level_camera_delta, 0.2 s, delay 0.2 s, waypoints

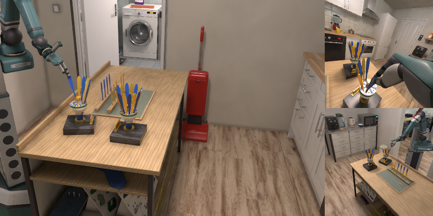R -479 591 1551, 51 86 0, 40 -24 -89, 0, tips 16 38 124, 17 51 125, 6 45 63. Base. Camera 882, 1 45 90, 100 -3 0

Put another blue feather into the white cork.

R500505501500501500501t501509497i500497498m500500500 B501500500
